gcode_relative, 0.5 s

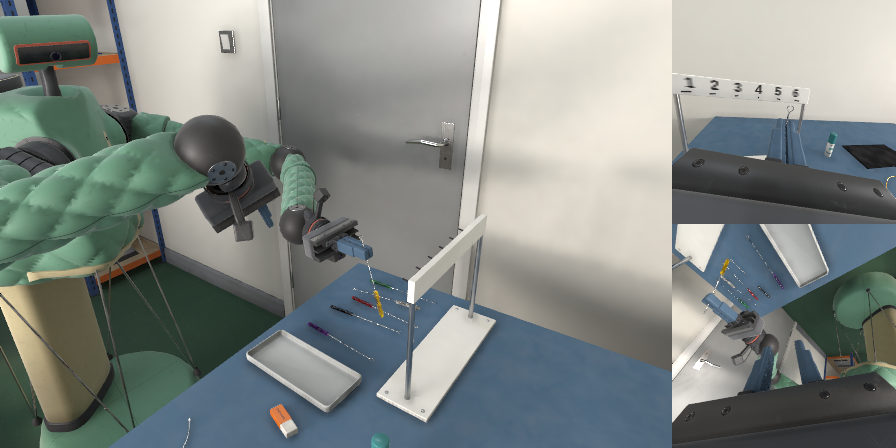R 623 -491 307, 12 59 -80, -85 -36 -39, 30. L 808 -422 214, 65 -76 7, -75 -65 -10, 0. Camera 757 -1182 636, 0 90 -43, 100 -1 -2

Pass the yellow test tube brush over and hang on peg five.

T1 G91 G1 X-0.9 Y-1.0 Z0.1
T2 G91 G1 X46.8 Y-50.0 Z-9.0 A5.5 B10.8 C10.6 S0.0
